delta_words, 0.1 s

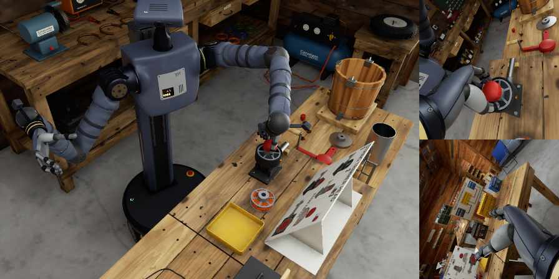R -419 802 811, 97 -3 -25, -23 25 -94, 96, tips 15 -12 123, 21 106 124, 4 106 125, -13 107 122, -28 104 102. L 259 966 1037, -1 100 0, 1 0 -100, 59, tips 15 -10 124, 24 -84 126, 7 -84 125, -10 -40 66, -21 -39 60. Base. Camera 1971, 2 67 74, 100 -3 0

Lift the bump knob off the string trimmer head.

R right 0 L right 1 up 1 cw 26 open 1t500500500i500500500m500500500r500500499l500500500 B500500500
